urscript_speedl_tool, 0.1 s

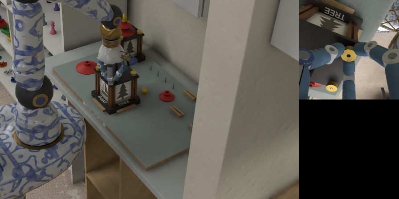R -79 1014 1399, 1 100 6, -90 3 -44, 16, tips 0 -16 146, 14 8 146, -14 8 146. Base. Camera 1173, 3 62 79, 100 -5 0

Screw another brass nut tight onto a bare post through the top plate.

speedl(in_tool([0.000, 0.000, 0.000, 0.03, -0.01, 0.74]), a=5)
rq_move(254)
set_thumb([0.000, 0.000, 0.000])
set_index([0.000, 0.000, 0.000])
set_middle([0.000, 0.000, 0.000])
set_base([0.000, 0.000, 0.00])
